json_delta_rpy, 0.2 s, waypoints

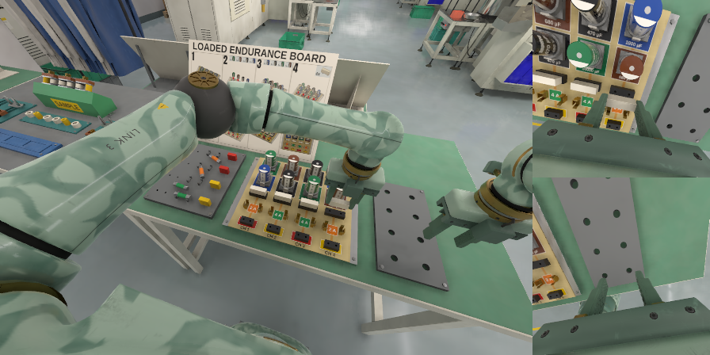R 418 -285 103, 0 0 -100, 0 -100 0, 49. L 468 -77 72, -1 1 -100, 0 -100 -1, 47. Base. Head 17 50. Camera 146 22 495, 62 19 -76, 29 -96 0

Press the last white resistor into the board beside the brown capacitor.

{"right": {"position": {"x": -0.3, "y": 0.6, "z": 0.4}}, "left": {"position": {"x": 0.6, "y": -1.1, "z": -14.2}, "rotation": {"roll": -0.5, "pitch": -0.4, "yaw": 0.2}, "grip": 0.34}, "base": {"forward": -0.1, "left": -0.5, "turn_left": 0.0}}
